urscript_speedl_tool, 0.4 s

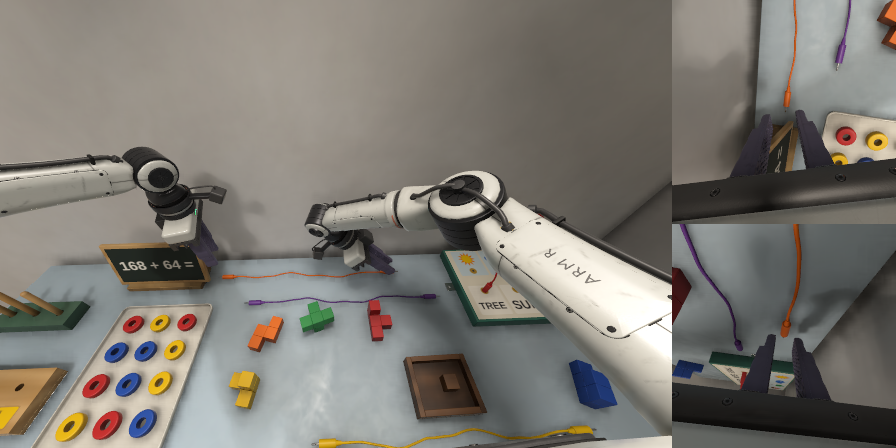R 149 530 385, 71 70 3, -4 0 100, 24. L -315 449 360, -3 99 11, 30 11 -95, 34. Base. Camera 567, 0 69 72, 100 0 0

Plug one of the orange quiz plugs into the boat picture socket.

speedl(in_tool([0.036, 0.000, 0.036, 0.00, 0.00, 0.00]), a=5) # right
rq_move(211) # right
speedl(in_tool([0.000, 0.000, 0.000, 0.00, 0.00, 0.00]), a=5) # left
rq_move(188) # left
set_base([0.000, 0.000, 0.000])
